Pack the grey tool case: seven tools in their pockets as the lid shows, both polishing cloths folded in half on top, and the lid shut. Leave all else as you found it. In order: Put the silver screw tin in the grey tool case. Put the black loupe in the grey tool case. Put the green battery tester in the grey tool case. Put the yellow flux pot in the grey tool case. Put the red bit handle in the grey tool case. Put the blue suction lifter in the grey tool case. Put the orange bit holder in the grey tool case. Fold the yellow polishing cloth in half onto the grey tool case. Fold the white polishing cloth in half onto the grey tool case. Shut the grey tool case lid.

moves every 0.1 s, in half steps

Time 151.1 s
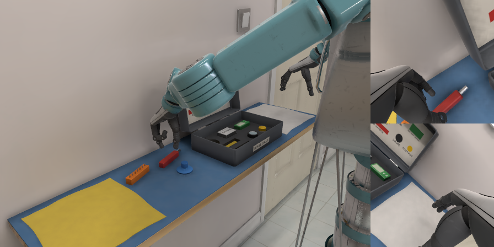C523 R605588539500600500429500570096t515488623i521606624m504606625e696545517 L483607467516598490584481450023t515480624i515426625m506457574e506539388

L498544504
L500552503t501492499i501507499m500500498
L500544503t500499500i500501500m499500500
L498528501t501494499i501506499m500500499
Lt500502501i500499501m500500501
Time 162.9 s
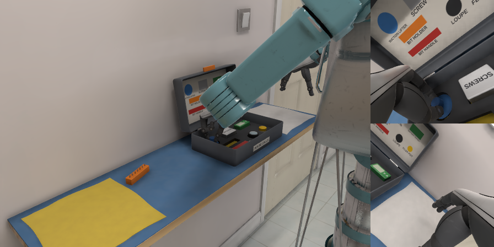C523 R605588539500600500429500570096t515488623i521606624m504606625e696545517 L519613488499600500587501451005t515468624i516439625m507455563e520552406

hold
hold
hold
Lt501492498i501508498
Lt500499500i500501500
Lt500501500i500499500
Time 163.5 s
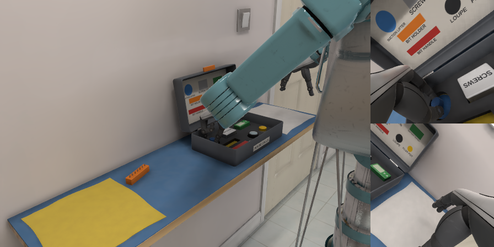C523 R605588539500600500429500570096t515488623i521606624m504606625e696545517 L519613488499600500587501451007t515469624i515438625m507455563e520552406

Lt500502500i500499500
Lt500502500i500498500
Lt500502500i500498500
Lt500506500i500493500m500501503
Lt500506500m499501507
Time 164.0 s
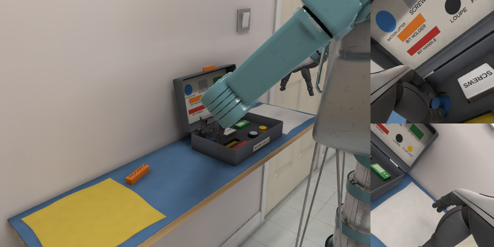C523 R605588539500600500429500570096t515488623i521606624m504606625e696545517 L519613488499600500587501451014t515474624i515433625m507456565e520552406

Li500495500m499501508
Lm500500506
Lt501502500i500499500m500500505
Lm500500502
L500492500m500500502
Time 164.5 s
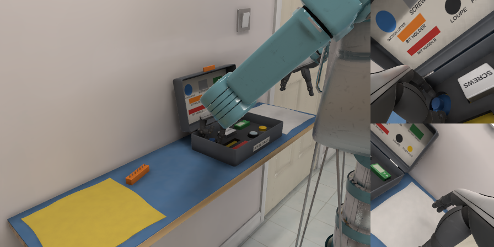C523 R605588539500600500429500570096t515488623i521606624m504606625e696545517 L519613488499600500587501451020t515478624i515429625m506457573e520552406

L499474498
L492454491
L479442478
L463444465e464470463
L442458452499498498500e459466448
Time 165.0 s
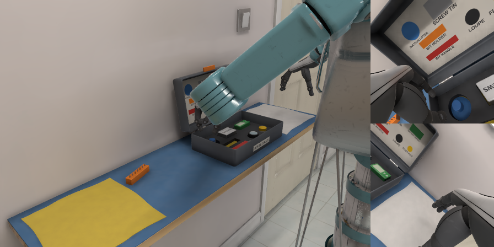C523 R605588539500600500429500570096t515488623i521606624m504606625e696545517 L513601482499600500587501451020t515478624i515429625m507457574e515548401

L427476444e462468435
L418498439e470472429
L413510437e477472428
L411514436e482470432
L411510436500498500500e484468438
